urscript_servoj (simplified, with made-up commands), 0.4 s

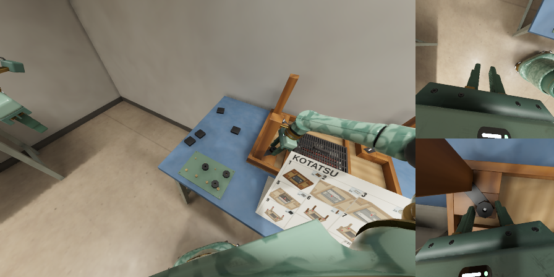R joints 56 70 -75 82 110 -65 -38, 460 -448 72, 12 23 -97, 88 -47 0, 45. L joints 102 59 -82 90 120 -113 24, 555 382 359, 21 5 -98, -67 -72 -18, 21. Torso joints 309. Base. Head -15 50. Camera 152 -20 640, 62 -17 -77, -26 -97 0
right: servoj([0.9861, 1.2132, -1.3035, 1.4258, 1.9249, -1.1317, -0.6702])
right: rq_move(150)
left: servoj([1.7808, 1.0336, -1.4288, 1.5791, 2.0995, -1.9690, 0.4129])
left: rq_move(207)
set_torso([0.309])
set_base([0.000, 0.000, 0.0000])
set_head([-0.2630, 0.8711])

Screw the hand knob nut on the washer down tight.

right: servoj([1.0579, 1.0551, -1.2779, 1.1877, 2.0841, -1.5334, -1.5834])
set_base([0.000, 0.000, -0.0001])
